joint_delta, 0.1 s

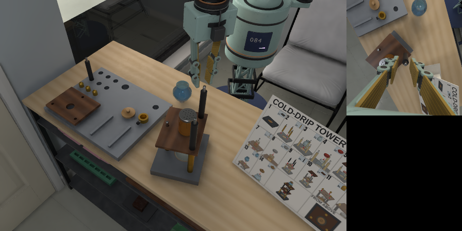R joints 22 33 96 0 50 -50, 759 -298 1166, 1 -1 -100, -46 89 -1, 34. Torso joints 223. Base. Camera 1479 -336 1774, -67 -5 -74, -8 100 1

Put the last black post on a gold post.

R533491499498516468503 B500500500
